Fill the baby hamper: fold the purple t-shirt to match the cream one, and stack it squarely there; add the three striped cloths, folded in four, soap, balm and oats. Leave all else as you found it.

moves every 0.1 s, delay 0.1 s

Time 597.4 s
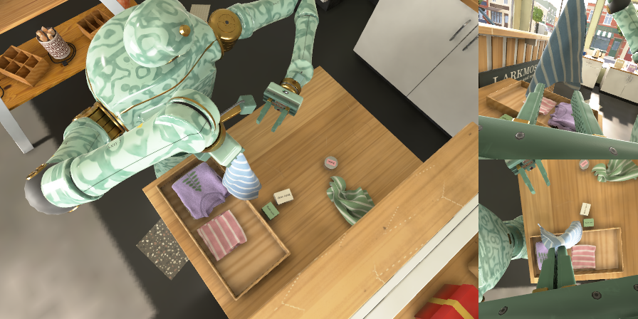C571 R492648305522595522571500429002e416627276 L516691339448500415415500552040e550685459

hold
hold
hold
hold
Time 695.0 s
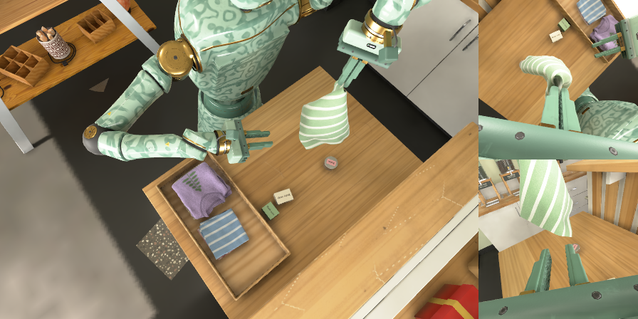C571 R520691328593531521522500402022e398688328 L557646345480596480406487531002e590621420

L500499501503486502500
L500500501503486502500
L501500501503485502500
L501499501502485502500
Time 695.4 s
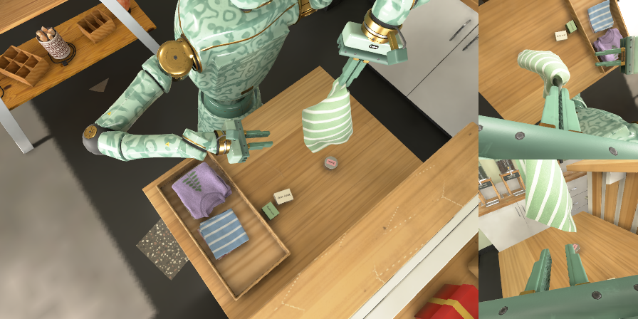C571 R519691328593531521522500402022e398688328 L557646345481596480402483510002e589621420

L501499500502486502500
L500500500503486502500
L500500500504485502500
L500499500503485502500e499501497
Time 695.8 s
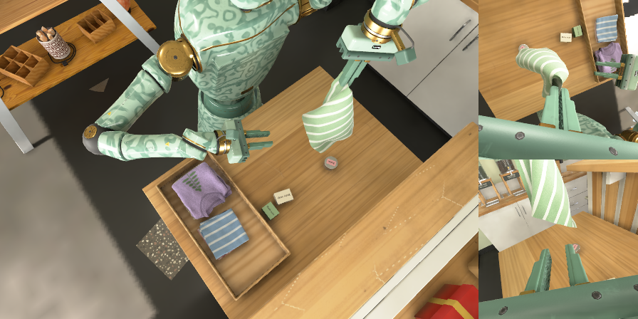C571 R520691328593531521522500402022e398688328 L557646345483596480403480487002e589620420

L500499500503486502500
L500500501503485502500e501503496
L500499500503485502500
L500499500503486502500
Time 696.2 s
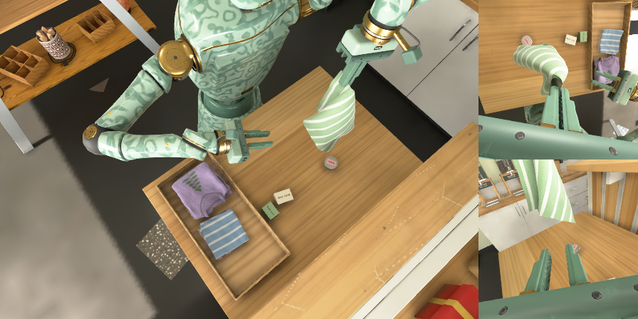C571 R520691328593531521522500402022e398688328 L557646345484597481409478465002e588621419

L500500500504486502500
L500500500504485502500
L499499499503485502500
L499499499503485501500
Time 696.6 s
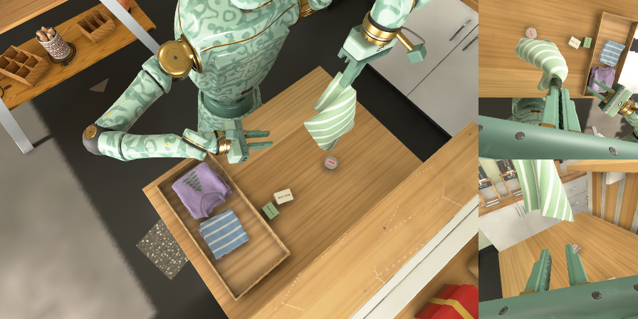C571 R519691328593531521522500402022e398688328 L558646344485597483419478445002e587621418

L500499500503485501500
L500499500503485502500
L499499500503486502500
L499500499504486502500
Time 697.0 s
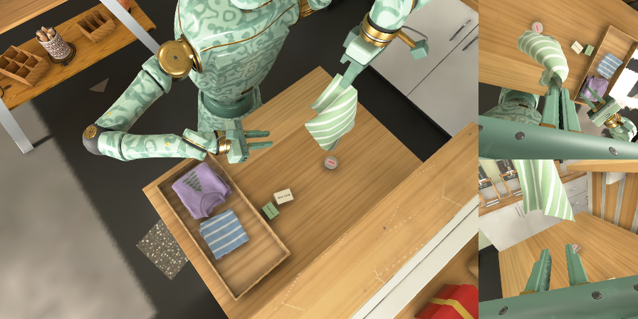C571 R520691328593531521522500402022e398688328 L557646344486598485434479428002e585620417

L499500499504485502500
L500499500503485502500
L500499501503486502500
L499499501503485502500
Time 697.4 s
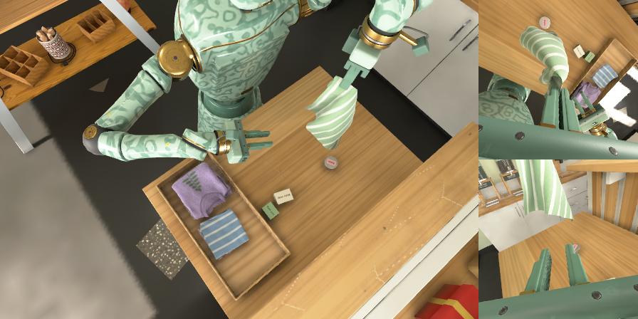C571 R520691328593531521522500402022e398688328 L557646343487598487452482414002e583620415

L499500500503485502500
L500500500503486502500
L500500500502492501500
hold
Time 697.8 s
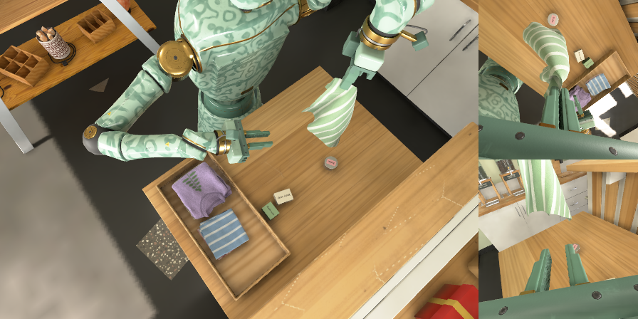C571 R519691328593531521522500402022e398688328 L557646343486598489471485405002e582620415

hold
L500499501
hold
hold
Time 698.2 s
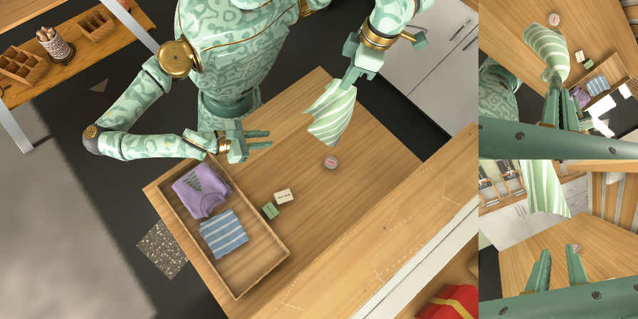C571 R520691328593531521522500403022e398688328 L557646343486598489472485405002e582620414

L500499501
hold
hold
hold
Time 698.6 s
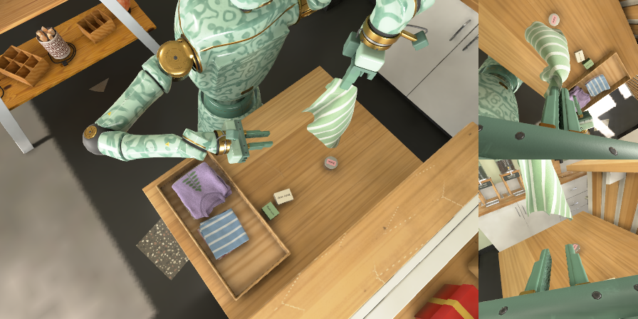C571 R519691328593531521522500402022e398688328 L557646343486598489471485405002e582619414

hold
L500499501500499500500
hold
hold
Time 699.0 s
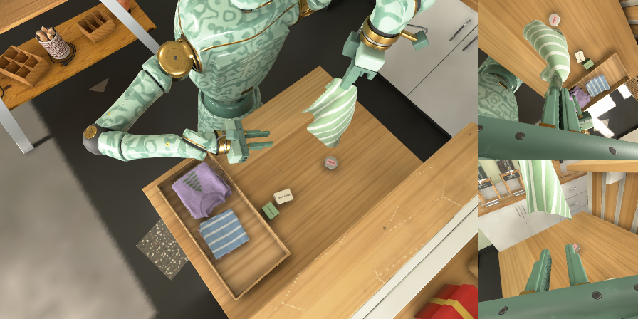C571 R519691328593531521522500402022e398688328 L557646343487598489472485405002e582619414

L500500501
hold
hold
hold
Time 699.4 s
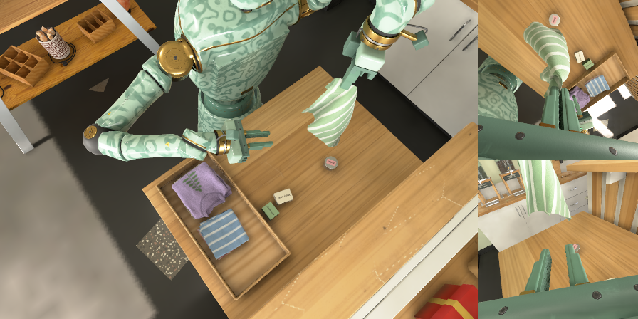C571 R520691328593531521522500402022e398688328 L557646343487598489472485405002e582619415

hold
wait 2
R505496507501496497500
R512493513502492495500
R517492518503490494500
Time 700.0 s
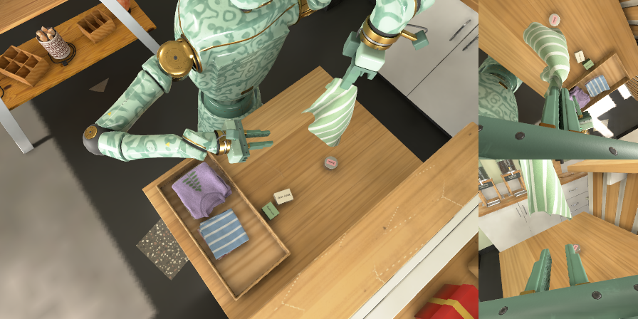C571 R520690329593529523524500403022e399689327 L557646343487598489472485405002e582619415

R520490521503490493500
R521489522502490493500
R520489521502490493500
R517491518503490493500
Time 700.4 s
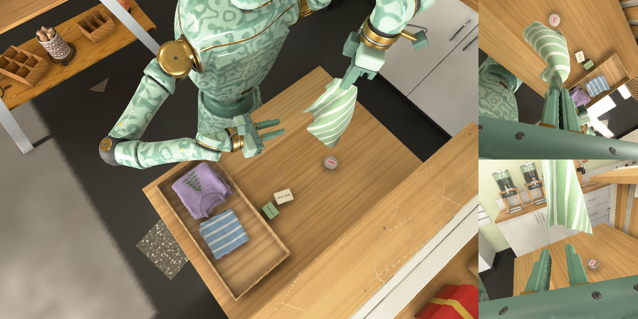C571 R529687337591519538538501408022e409696322 L557646343487598489472485405002e582619415

R512492514503490494500
R506495509
R502498503500498498500
hold
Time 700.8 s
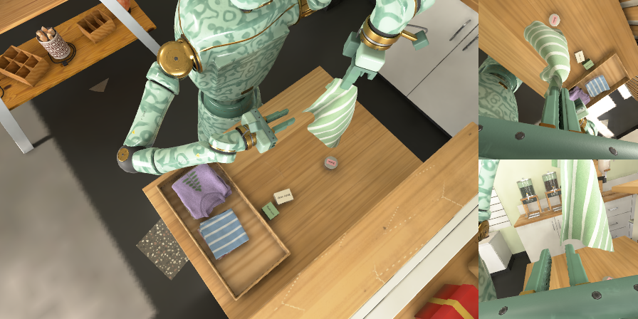C571 R534684343586511550550500413022e418701318 L557646343487598489472485405002e582619415

R499500501500500500500
hold
hold
R500499500
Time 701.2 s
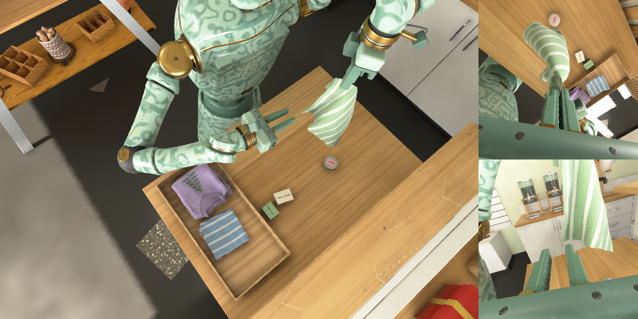C571 R534684344586510550550500414022e419702319 L557646343487598489472485405002e582619415

hold
hold
hold
hold
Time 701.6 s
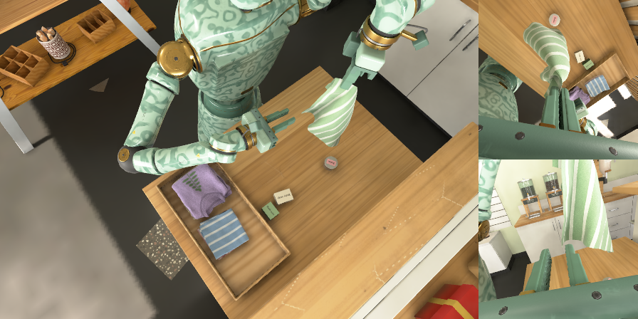C571 R534683343586511550550500413022e419702319 L557646343487598489472485405002e582619415

hold
hold
hold
hold
